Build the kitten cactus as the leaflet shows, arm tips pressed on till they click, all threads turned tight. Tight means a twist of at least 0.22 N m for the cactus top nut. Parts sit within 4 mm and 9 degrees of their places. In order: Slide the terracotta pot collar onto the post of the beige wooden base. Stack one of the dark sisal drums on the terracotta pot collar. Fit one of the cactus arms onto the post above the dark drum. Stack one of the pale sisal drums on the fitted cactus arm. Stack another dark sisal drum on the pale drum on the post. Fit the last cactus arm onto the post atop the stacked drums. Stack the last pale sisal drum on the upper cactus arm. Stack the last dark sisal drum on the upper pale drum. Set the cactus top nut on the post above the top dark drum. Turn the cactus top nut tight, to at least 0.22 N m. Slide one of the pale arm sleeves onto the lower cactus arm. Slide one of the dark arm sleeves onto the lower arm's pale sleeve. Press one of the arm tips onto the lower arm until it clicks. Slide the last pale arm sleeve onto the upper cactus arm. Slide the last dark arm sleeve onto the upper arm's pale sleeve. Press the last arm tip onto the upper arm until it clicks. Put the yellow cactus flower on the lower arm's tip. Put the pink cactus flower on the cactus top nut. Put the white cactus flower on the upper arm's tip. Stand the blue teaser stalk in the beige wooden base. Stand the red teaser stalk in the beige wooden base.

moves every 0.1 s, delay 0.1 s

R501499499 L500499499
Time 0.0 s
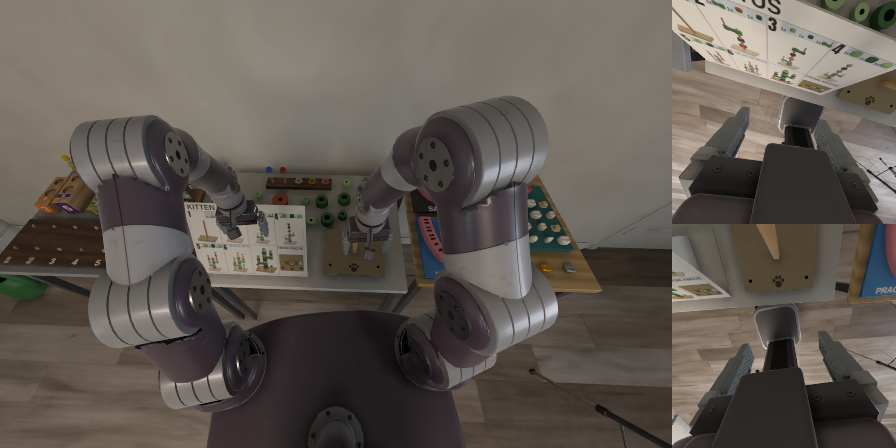C556 R519658331500600499600500507094e532541297 L434664348500600499600500507094e441551306 E496557

R507500502502501500500
R516502507505504500500
R529505513508507500500 L501499499
R540507519511509500500
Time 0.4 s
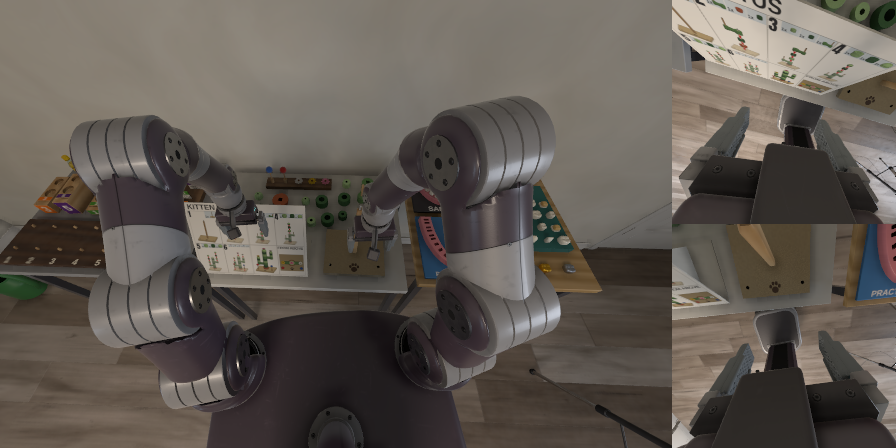C556 R524659334500600504600500503094e534541297 L434664348500600499600500507094e441551306 E496557

R547507522512511500500
R549507523513511499500
R549507522514511498500
R549506522513510497500
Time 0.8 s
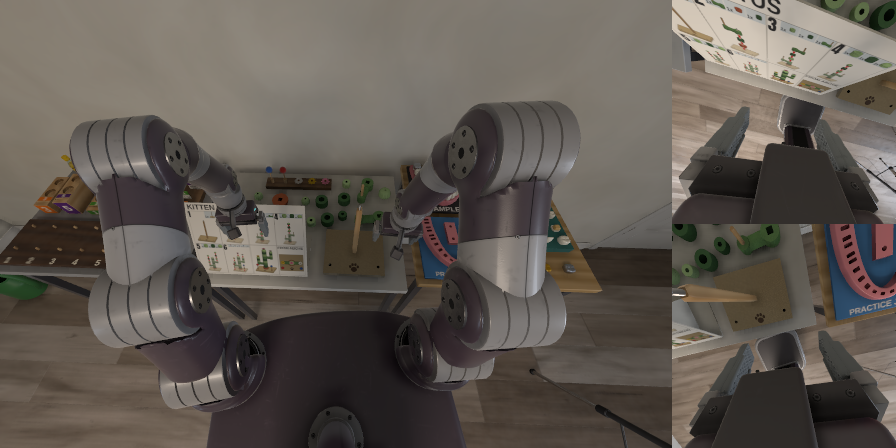C556 R543663343502598521599501487094e542543300 L434664347500600499600500507094e441551306 E496557

R550505522513509497500
R550504522513509496500
R543503518510507496500
R532502513506505497500
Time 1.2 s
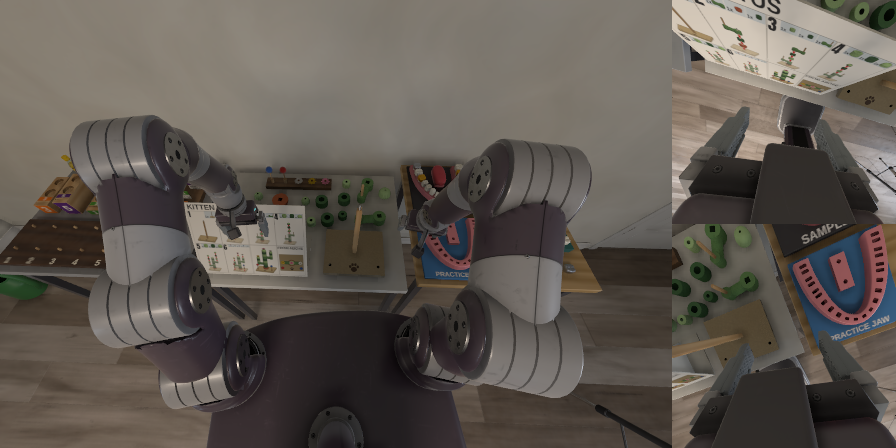C556 R563666353509592538597501474094e550552297 L434664348500600499600500507094e441551306 E496557

R519501508
R508499503
hold
R501498499
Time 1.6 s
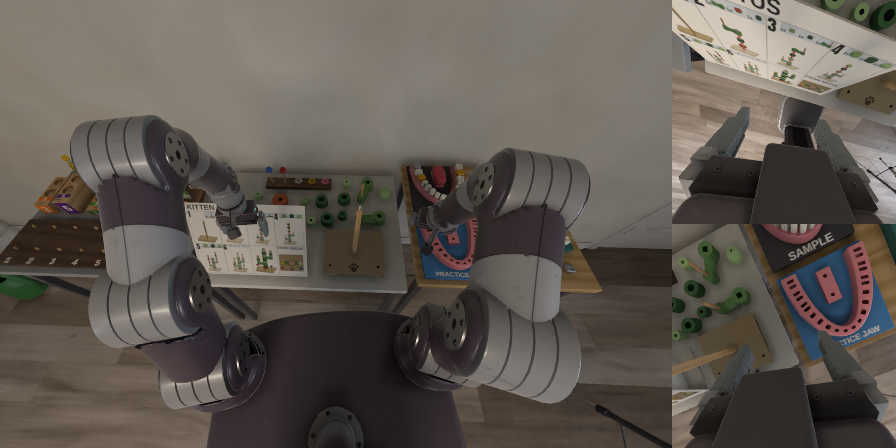C556 R570667356512591540596500472094e553556297 L434664348500600499600500507094e441551306 E496557

hold
hold
hold
hold
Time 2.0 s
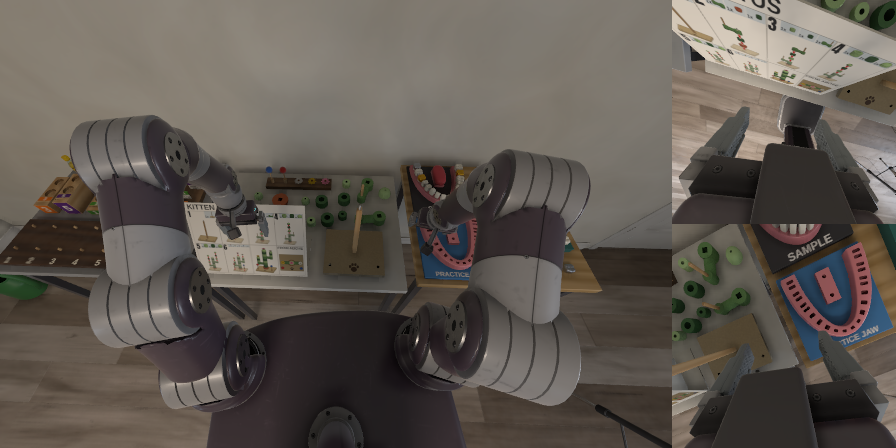C556 R570667356512591540596500472094e553556296 L434664348500600499600500507094e441551306 E496557

hold
R500498498
hold
hold
hold
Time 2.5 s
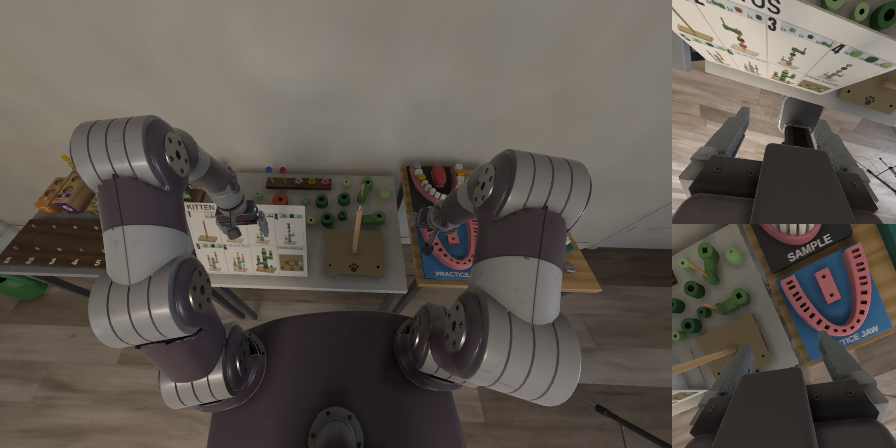C556 R570667356512591540596500472094e553556296 L434664348500600499600500507094e441551306 E496557

B503503495
B511510483
B522520467
B532529451
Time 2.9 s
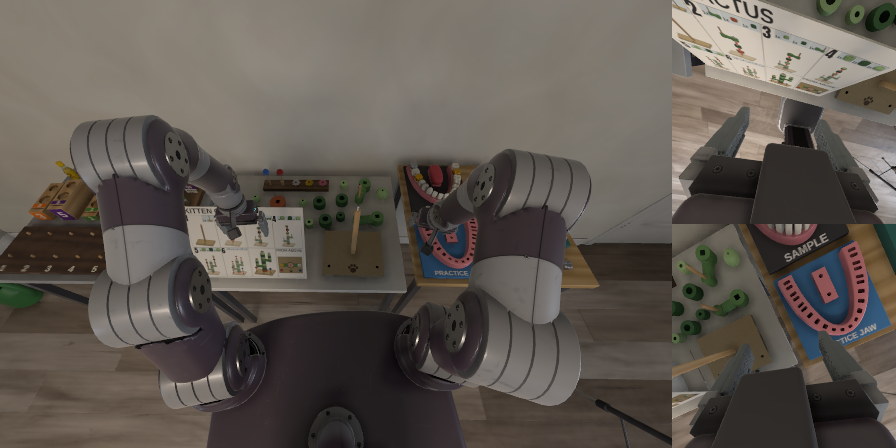C556 R570667357512591541596500472094e552556298 L433664348500600499600500507094e440551306 E496557

R495500504 B540535440
B544538435
B545539433
B542536438
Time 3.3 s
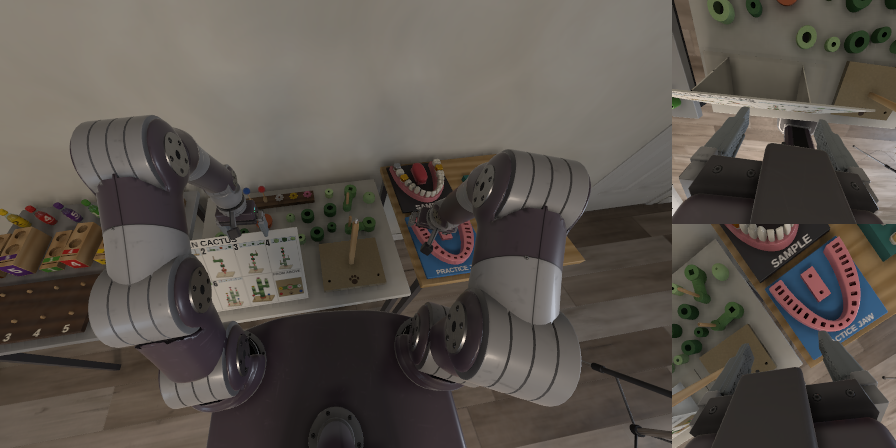C556 R570667356512591541596500472094e555556296 L434664348500600499600500507094e443551303 E496557

B536530447
B526523460
B516515475
hold
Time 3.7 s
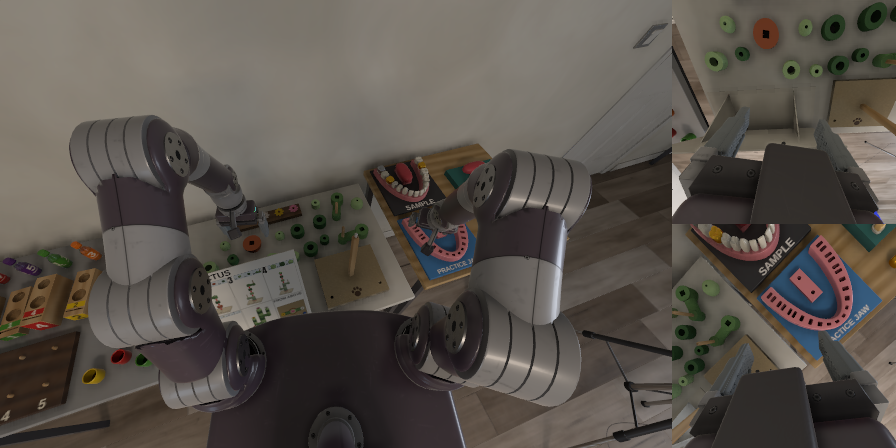C557 R571667355512591540596500472094e555556294 L434665347500600498600500507094e443551303 E496557

hold
hold
hold
hold
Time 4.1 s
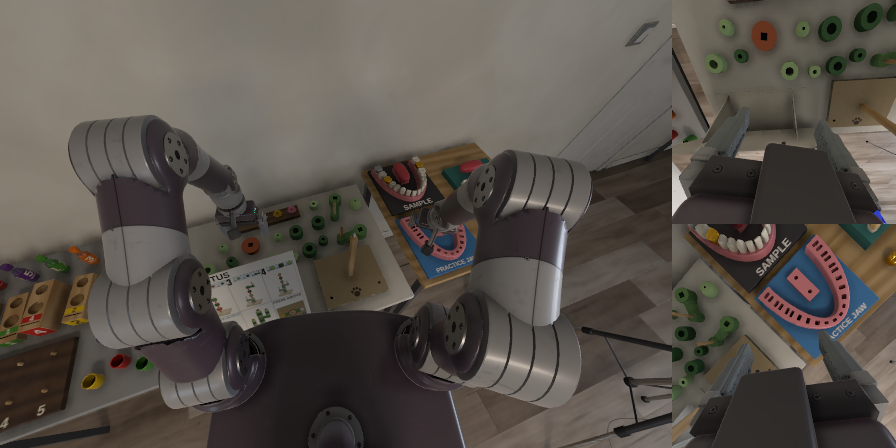C556 R570667356512591541596500472094e552556297 L433664348500600499600500507094e441551307 E496557

hold
hold
hold
hold
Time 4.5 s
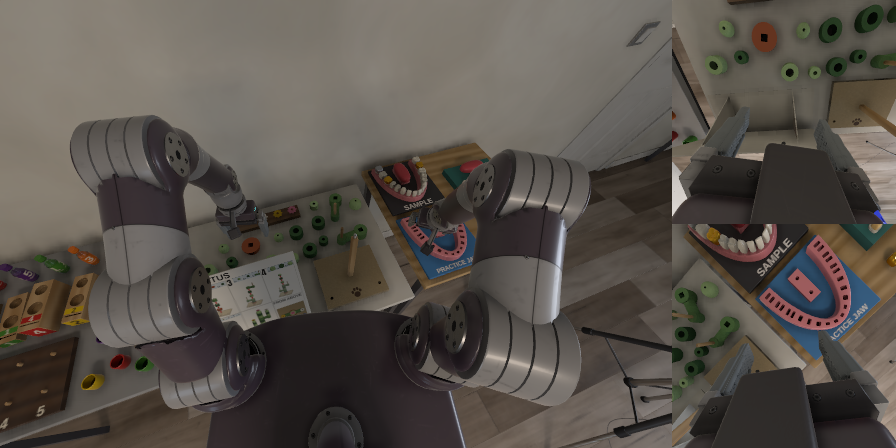C556 R570667356512591540596500472094e553556296 L434664347500600499600500507094e441551306 E496557

hold
R500500500 L500501500
R500506500e500507500 L500506500e500507500
R500514499e500515500 L500514499e500515499
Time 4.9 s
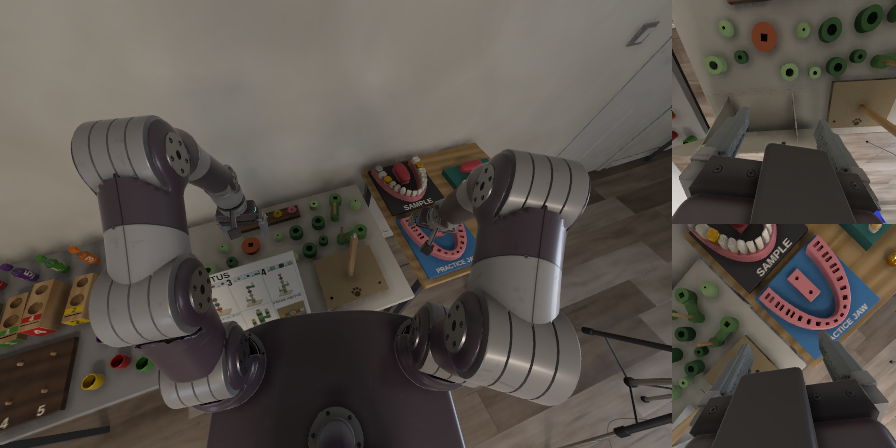C556 R570667356512591540596500472094e553556296 L434665348500600499600500507094e441551307 E496557

R500520498e500521499 L500520498e500521500
R500523498e500524500 L500523498e500522501
R500522499e500523500 L500522499e500523501
R499517499e500518500 L500516499e500519498
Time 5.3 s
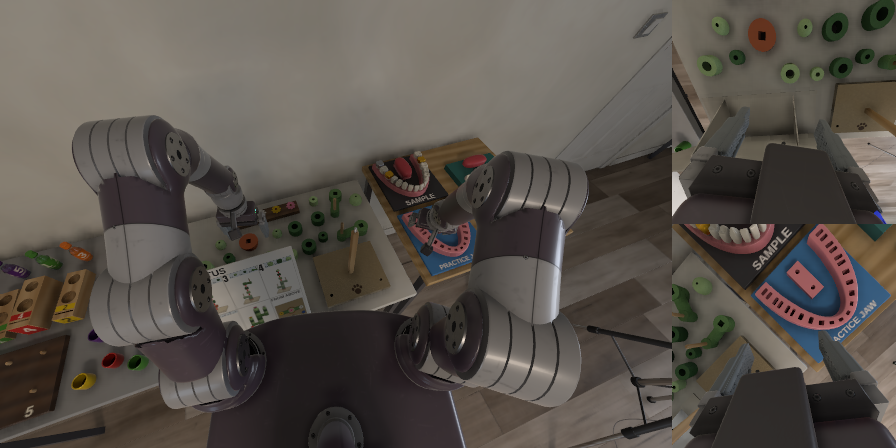C556 R570668356512591540596500472094e553555296 L434665347500600499600500507094e441550307 E496557

R499508499 L500508499e500511498
R500501499
hold
hold
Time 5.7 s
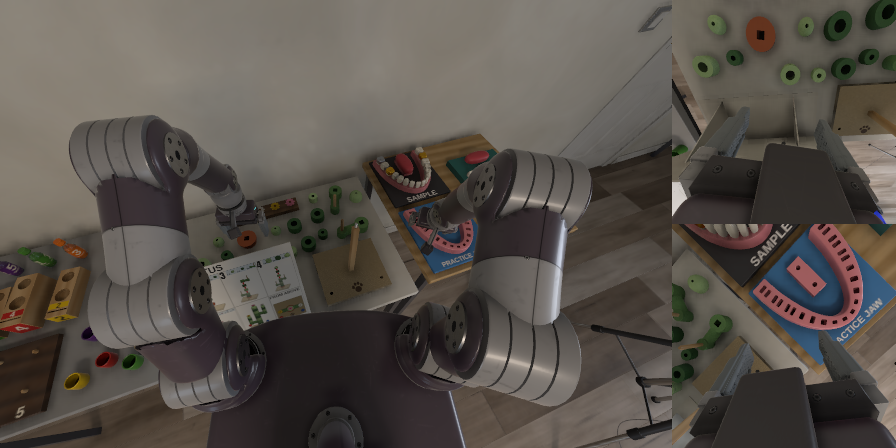C556 R570667356512591540596500472094e553556296 L434664348500600499600500507094e441551306 E496557

hold
L497502504502503502500
L495505509504506505500
L492508514506509507500
L490510518508511508500
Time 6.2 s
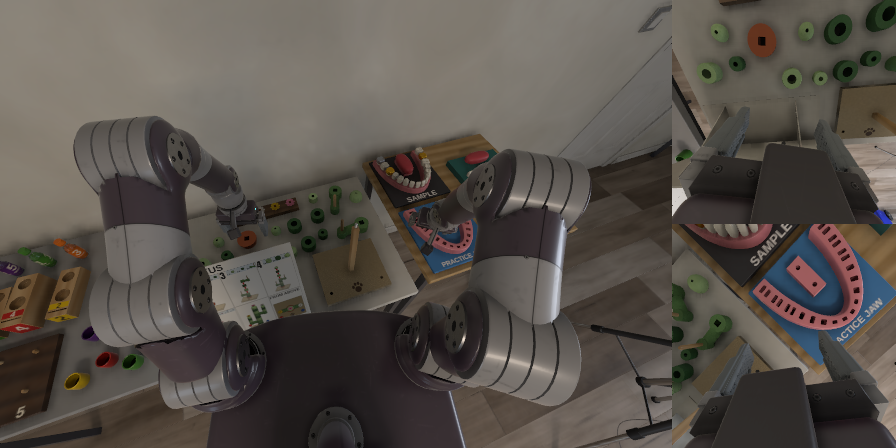C556 R570667356512591540596500472094e553556296 L433665350497600502600503503094e442552307 E496557

L489512521510512508500
L490512523511513507500
L490513525512513505500
L489515526512514503500
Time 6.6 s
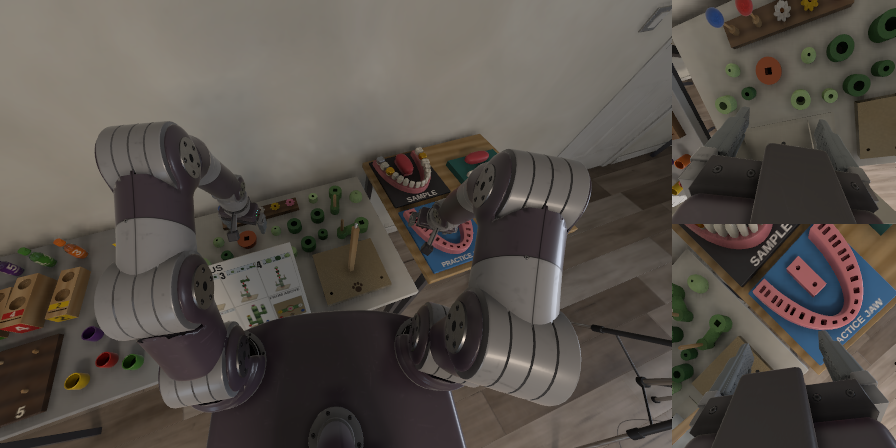C556 R570667356512591540596500472094e553556296 L428671359488598516598515486094e442556311 E496557

L488516526513514501500
L487518526513513499500
L486518526512512497500
L486520524512512495500
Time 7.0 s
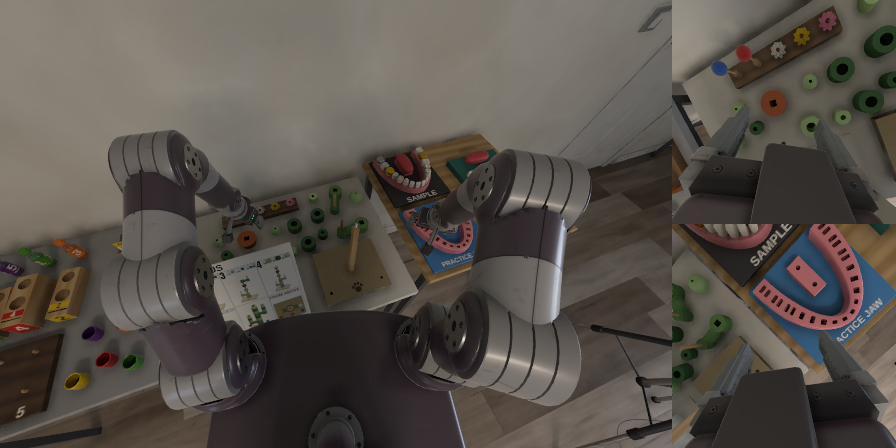C556 R570667356512591541596500472094e553556296 L424679370492593536593520470094e436564317 E496557

L486523520512513492500
L486524515511512491500
L487525506509512489500
L487526499507512488500
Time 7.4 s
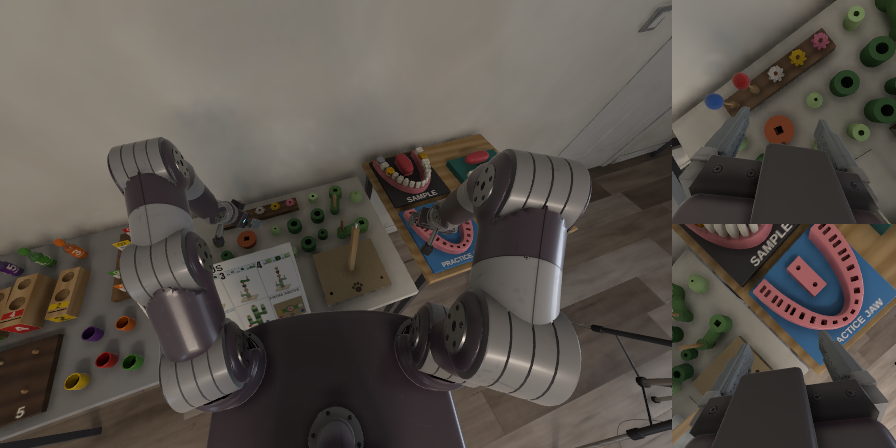C556 R570667356512591540596500472094e553556296 L419689379509586550588516456094e424575324 E496557

L488527493505512488500
L490526491505512488500
L492525491504511490500
L494524492503510492500
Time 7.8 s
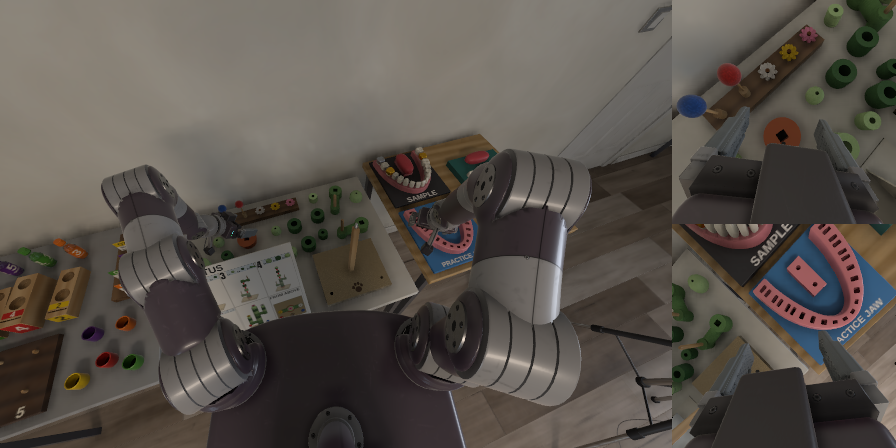C556 R570667356512591540596500472094e553556296 L414700378534578553581504441094e409591324 E496557

L497520494502507495500
L499515497
L499507499
hold
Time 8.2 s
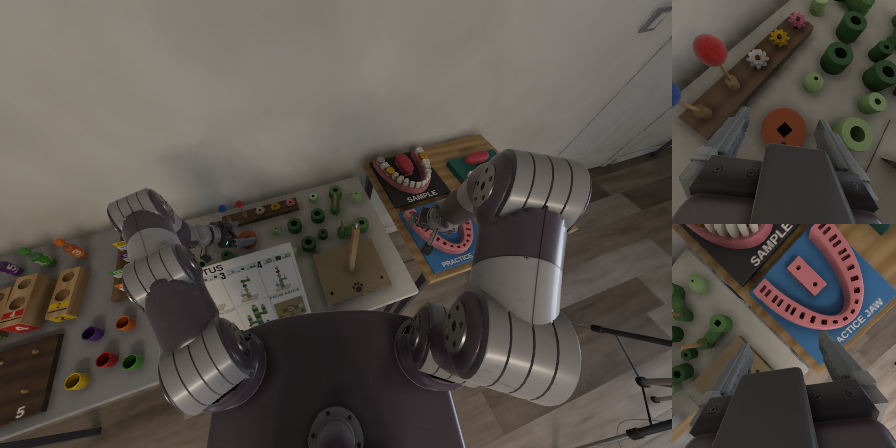C556 R570667356512591540596500472094e553556296 L413710376546573550574499433094e403604323 E496557

hold
hold
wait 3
L501498499
hold
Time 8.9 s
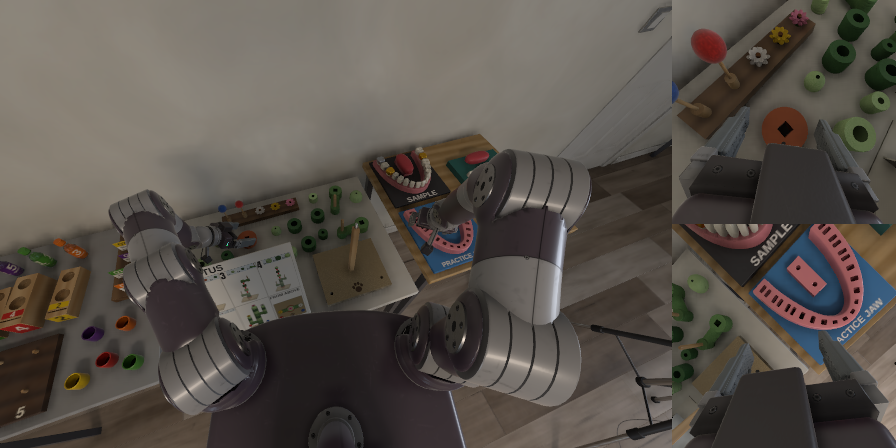C556 R570667356512591540596500472094e553556296 L413710376545573551575500433094e403604323 E496557

hold
hold
L500499499
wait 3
L502500498
L503501497
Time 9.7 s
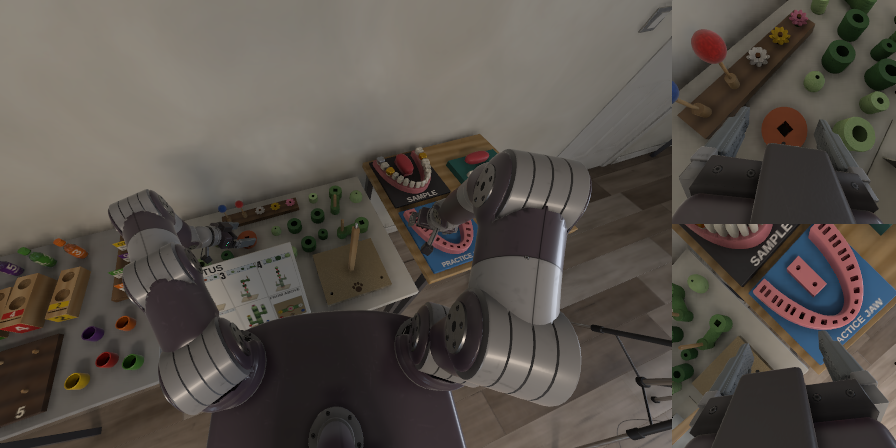C556 R570667356512591540596500472094e553556296 L413710375545573551575500433094e403604323 E496557

L504502497
L503503497
L502504498
L500504499
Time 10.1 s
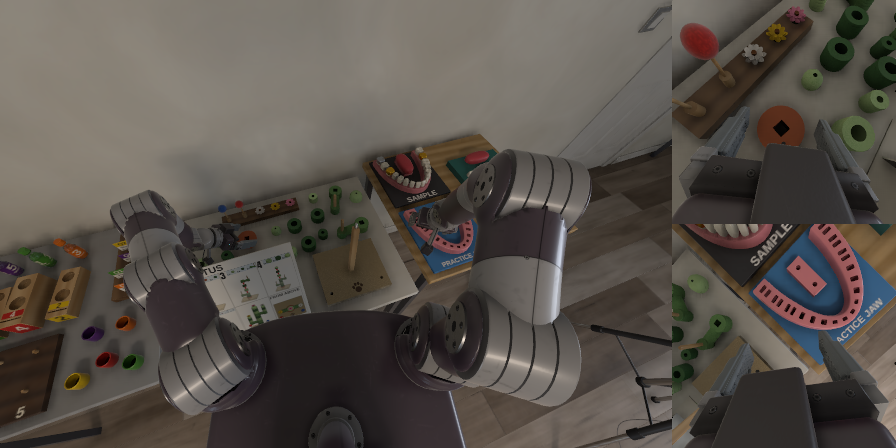C556 R570667356512591540596500472094e553556296 L414711375545573551575500433094e403605323 E496557

L500505499
L500505499
L501504499
L501504499
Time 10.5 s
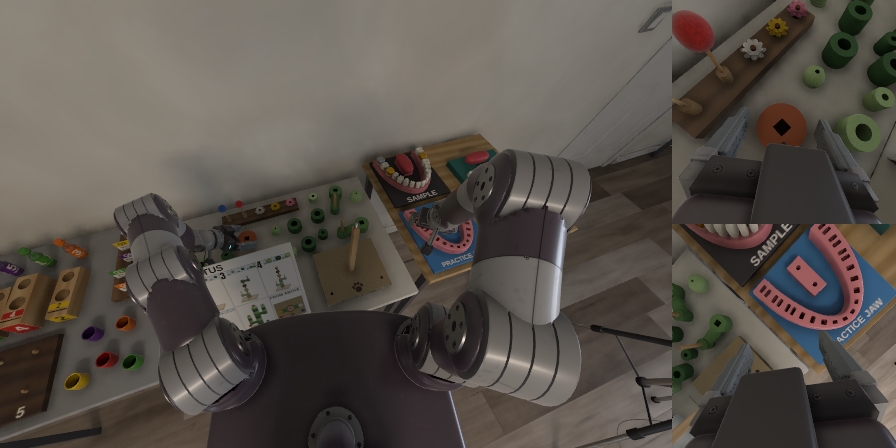C556 R570667356512591540596500472094e553556296 L414714374545573551575500433094e403607323 E496557

L500505500
L500505500
L500504499
L501505499
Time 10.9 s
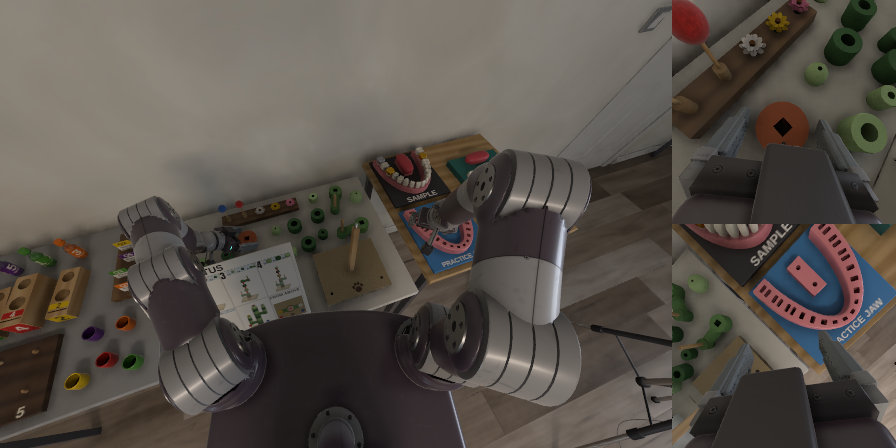C556 R570667356512591540596500472094e553556296 L414716375545573551575500433094e403609323 E496557

L501505499
L500504499
L500502499
hold
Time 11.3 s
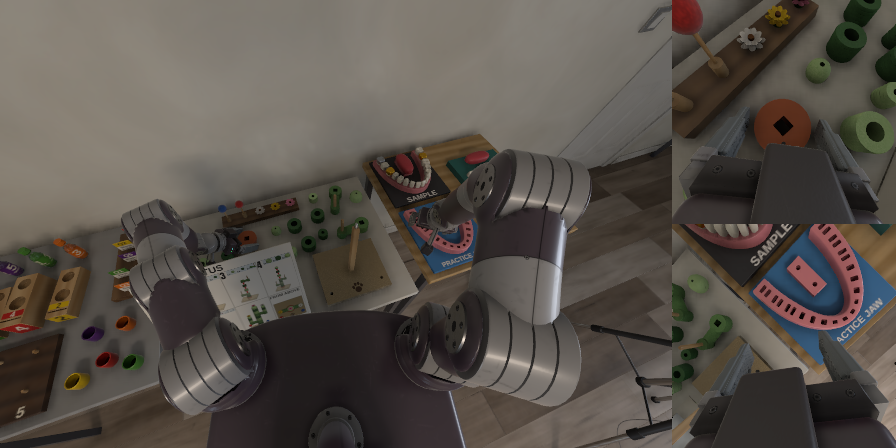C556 R570667356512591540596500472094e553556296 L414719374545573551575500433094e403612323 E496557

hold
L501499499500500500460
L500499499500500500460
L500499499500500500460
L500499500500500500490
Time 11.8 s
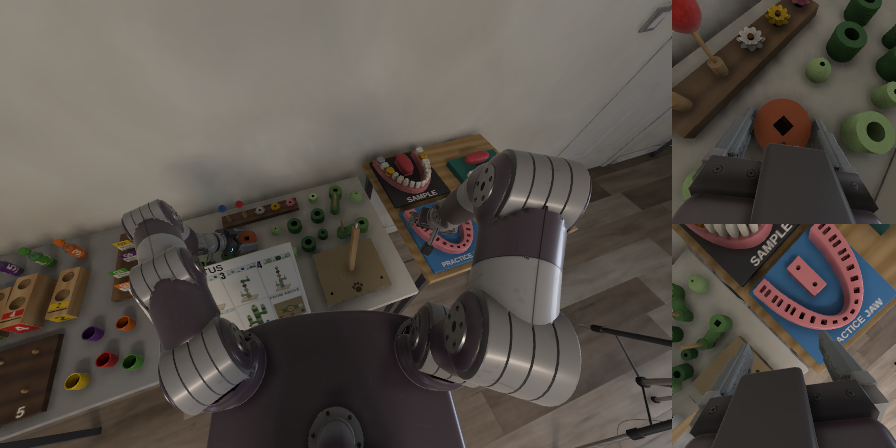C556 R570667356512591540596500472094e553556296 L414719374545573551575500433075e403612323 E496557

L501499500500500500490
L501499499501500500490
hold
L500499499500500500500
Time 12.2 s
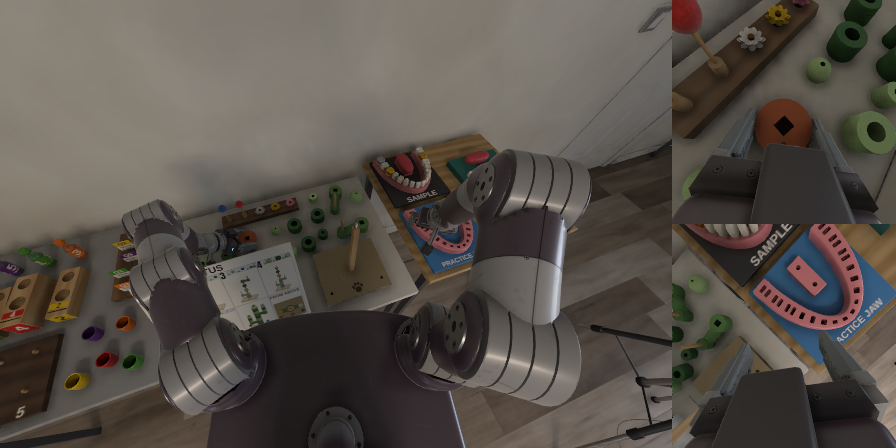C556 R570667356512591540596500472094e553556296 L414719375545573551575500433074e403612323 E496557

hold
hold
hold
L501487499
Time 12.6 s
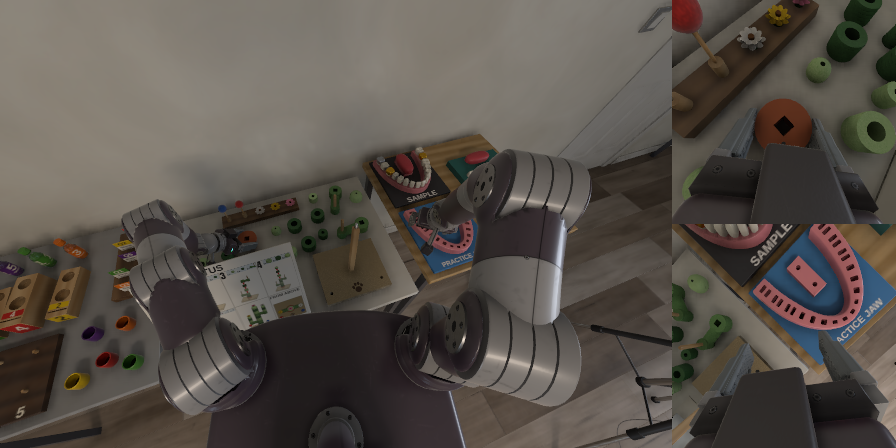C556 R570667356512591540596500472094e553556296 L414719374545573551575500433074e403612323 E496557

L503474499
L511462498500504500500
L521455496500508500500
L531455494500511500500
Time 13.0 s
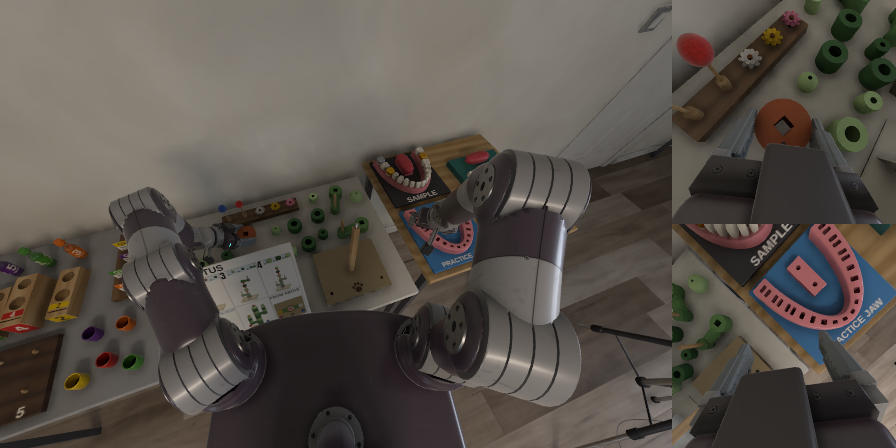C556 R570667356512591540596500472094e553556296 L417707374547573550573500431074e404602323 E496557

L538458493500513499500
L540460493500514499500
L540460493500514499500
L541460492500515499500
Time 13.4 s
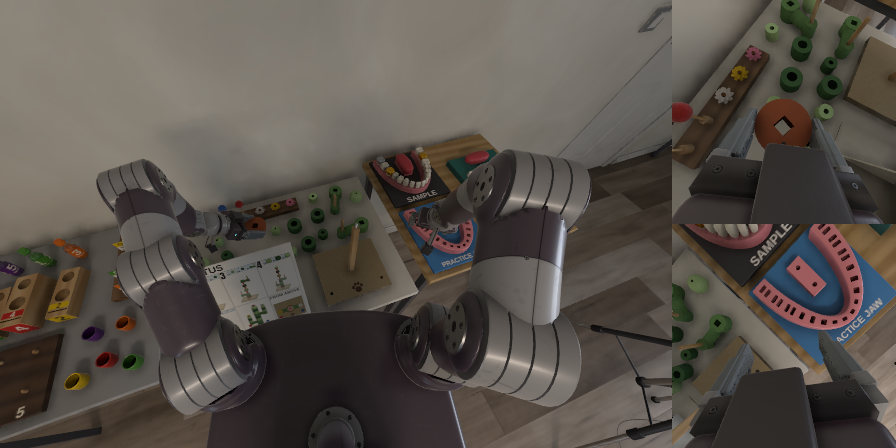C556 R570667356512591540596500472094e553556296 L432689371555573540559500419074e412585324 E496557

L540461492500516500500
L540461492500516500500
L540460492500516499500
L540460492500516499500
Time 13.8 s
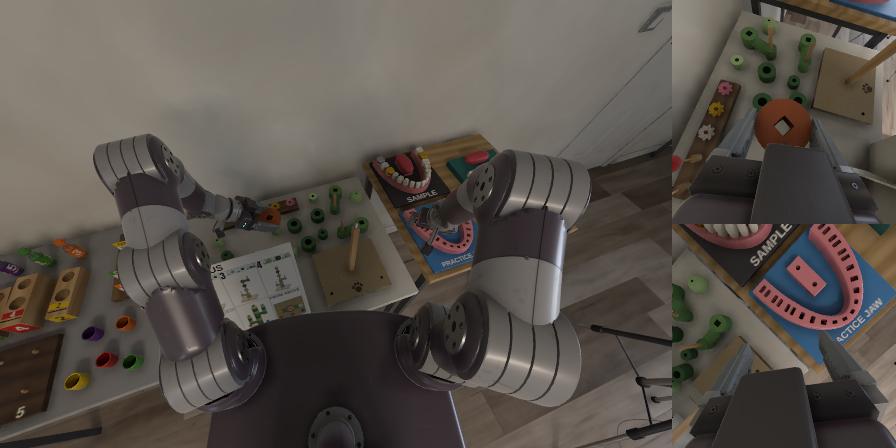C556 R570667356512591540596500472094e553556296 L449673368562574527540501408074e423570322 E496557

L539460491500516499500
L539460491500517499500
L539461491499517500500
L540462489499517500500
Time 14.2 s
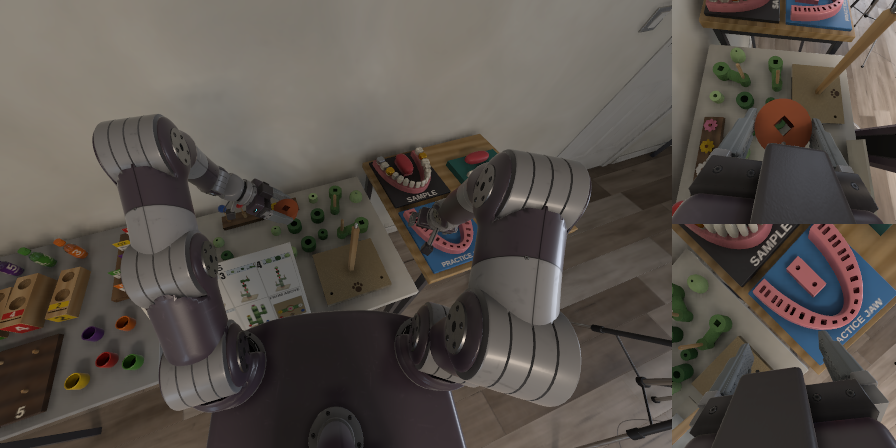C556 R570667356512591540596500472094e553556296 L465656365567573512517500401074e434559318 E496557

L541464487500518499500
L542468485500519499500
L543471483500519499500
L544475480500519499500
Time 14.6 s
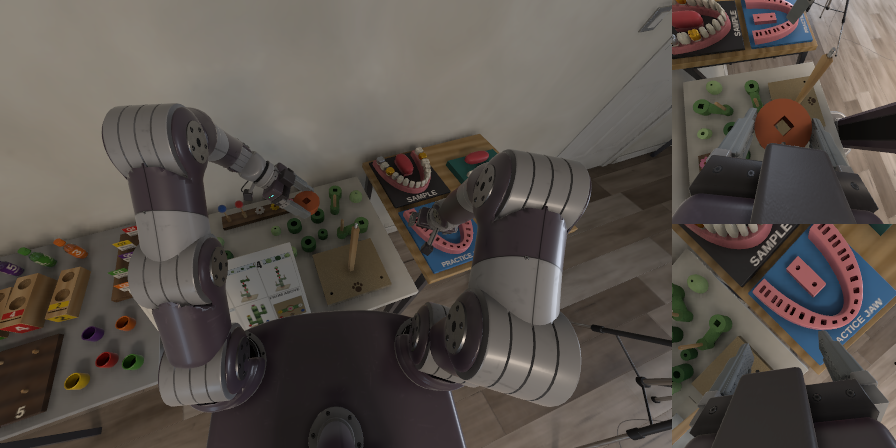C556 R570667356512591540596500472094e553556296 L483642359567574493490500400074e445552314 E496557

L543480478500519499500
L542484476500519499500
L540488476500519500500
L537492477500517500500
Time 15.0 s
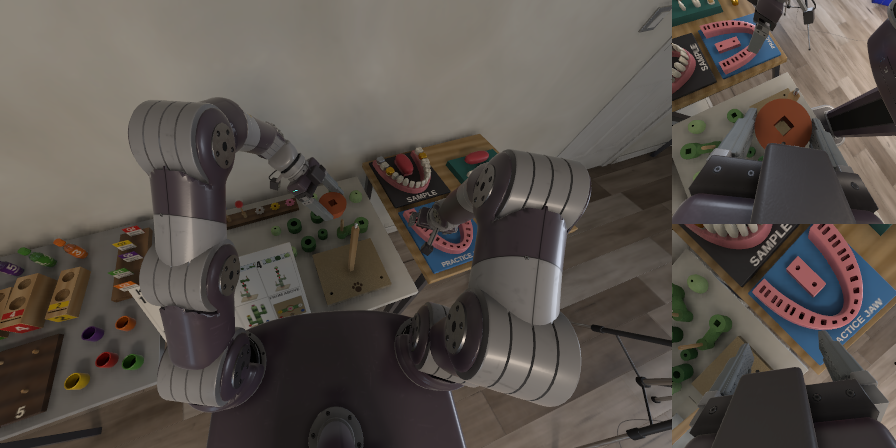C556 R570667356512591540596500472094e553556296 L501635350563573475463500407074e455549311 E496557

L532495478500514499500
L524497482500509499500
L515498489
L507499494
